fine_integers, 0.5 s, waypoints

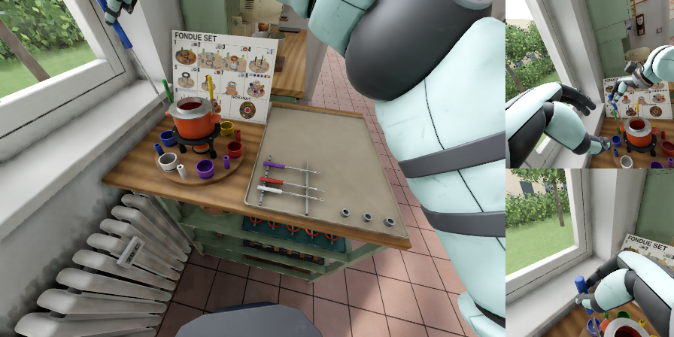R 614 190 366, -12 71 -69, 99 14 -4, 2, tips 13 27 105, 14 48 106, 5 37 55. L 396 226 486, 36 -42 -84, -92 -33 -23, 45, tips 12 -10 104, 20 -67 105, 6 -68 105. Base. Head -6 36. Camera 199 -8 424, 64 -9 -76, -11 -99 3
61362,19005,36634,-16103,-18181,-6522,241,1278,2746,10489,1363,4778,10575,528,3716,5468,39606,22630,48572,23133,-17440,8485,4459,1212,-1042,10445,1991,-6750,10543,563,-6772,10523,0,0,0,-1109,6339

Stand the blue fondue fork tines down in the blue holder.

62843,23513,29067,-14245,-17352,-8016,0,1382,3619,10226,1484,3961,10295,523,3712,5451,39633,22622,48564,23126,-17440,8466,4490,1216,-1049,10446,1956,-6745,10542,561,-6776,10519,-13,-4,-1,-1107,6344
